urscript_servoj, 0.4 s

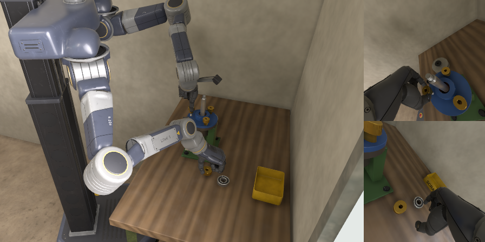R joints 73 63 -114 107 25 -53 57, 460 -248 71, 0 -1 -100, 100 0 0, 32, tips 15 14 124, 15 79 125, 6 43 74, -10 40 66, -21 39 59. L joints -14 101 -115 77 97 -104 164, 414 -15 202, 0 0 -100, -20 -98 0, 8, tips 16 -31 124, 15 -63 125, 7 -45 63, -10 -43 56, -22 -42 51. Torso joints 581. Base. Camera 248 -970 821, 11 81 -58, 99 -12 2
servoj([1.2790, 1.1018, -1.9904, 1.8691, 0.4369, -0.9317, 0.9912]) # right
rq_move(170) # right
set_thumb([0.015, 0.014, 0.124]) # right
set_index([0.015, 0.079, 0.125]) # right
set_middle([0.006, 0.043, 0.074]) # right
set_ring([-0.010, 0.040, 0.066]) # right
set_little([-0.021, 0.039, 0.059]) # right
servoj([-0.2436, 1.7590, -2.0127, 1.3415, 1.6936, -1.8137, 2.8678]) # left
rq_move(233) # left
set_thumb([0.016, -0.031, 0.124]) # left
set_index([0.015, -0.063, 0.125]) # left
set_middle([0.007, -0.045, 0.063]) # left
set_ring([-0.010, -0.043, 0.056]) # left
set_little([-0.022, -0.042, 0.051]) # left
set_torso([0.581])
set_base([0.000, 0.000, 0.0000])

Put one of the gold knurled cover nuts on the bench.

servoj([1.2803, 1.1006, -1.9917, 1.8690, 0.4349, -0.9308, 0.9915]) # right
servoj([-0.2531, 1.8290, -2.0448, 1.3526, 1.7620, -1.8011, 2.8542]) # left
rq_move(255) # left
set_thumb([0.018, -0.062, 0.111]) # left
set_index([0.021, -0.031, 0.110]) # left
set_ring([-0.010, -0.043, 0.055]) # left
set_little([-0.021, -0.041, 0.051]) # left
set_base([0.000, 0.000, -0.0002])
